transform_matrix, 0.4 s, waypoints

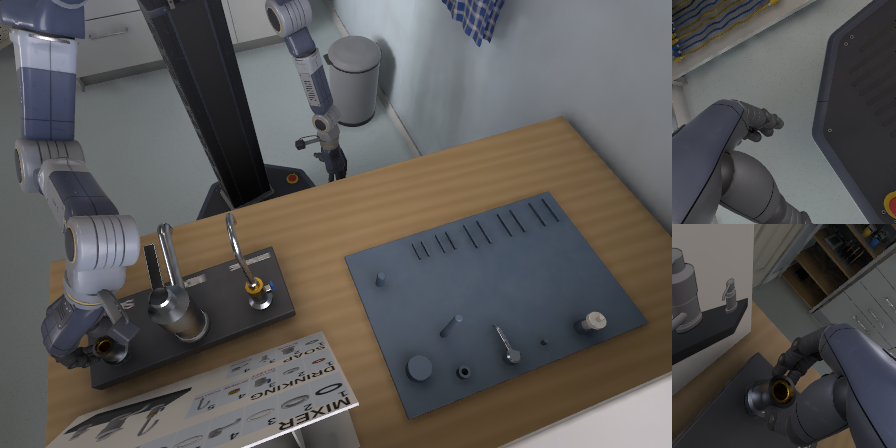R 480 -426 883, 1 0 -100, 1 -100 0, 26, tips 14 26 124, 23 68 125, 6 68 125, -10 43 56, -22 42 51. L 82 240 435, -49 0 -87, -87 0 49, 96, tips 15 12 123, 21 -106 124, 4 -106 125, -13 -107 122, -28 -104 102. Base. Camera 803 -199 1505, -42 28 -86, 57 82 0
right matrix: 1.000 0.008 0.006 0.480 0.008 -1.000 0.003 -0.426 0.006 -0.003 -1.000 0.883; gripper: 0.026; thumb: 0.014 0.026 0.124; index: 0.023 0.068 0.125; middle: 0.006 0.068 0.125; ring: -0.010 0.043 0.056; little: -0.022 0.042 0.051
left matrix: -0.001 -0.873 -0.488 0.082 -1.000 0.000 0.001 0.240 -0.001 0.488 -0.873 0.435; gripper: 0.096; thumb: 0.015 0.012 0.123; index: 0.021 -0.106 0.124; middle: 0.004 -0.106 0.125; ring: -0.013 -0.107 0.122; little: -0.028 -0.104 0.102
base: 0.000 0.000 0.000

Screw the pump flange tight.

right matrix: 1.000 -0.004 -0.002 0.481 -0.004 -1.000 0.002 -0.426 -0.002 -0.002 -1.000 0.884; gripper: 0.011; thumb: 0.017 0.035 0.122; index: 0.023 0.063 0.124; middle: 0.006 0.063 0.124; little: -0.021 0.042 0.051
left matrix: -0.001 -0.873 -0.487 0.082 -1.000 0.000 0.001 0.239 0.000 0.487 -0.873 0.436
